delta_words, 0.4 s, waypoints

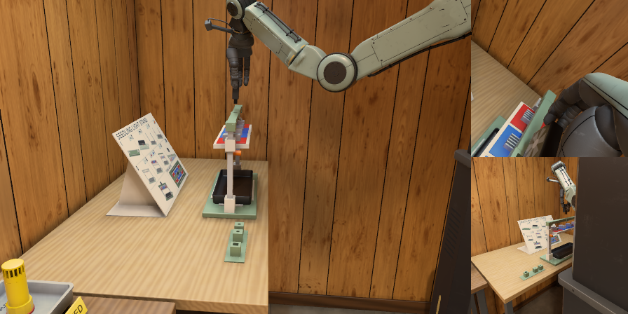R 1 84 1239, 1 100 0, 3 0 100, 55, tips 20 19 148, 27 93 150, 6 93 150, -16 87 145. Base. Camera 489, 0 27 96, 100 -1 0

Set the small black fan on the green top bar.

R left 1 down 21 away 5 cw 2 close 15t500512499i500493499m499495499r500500500 B500500500
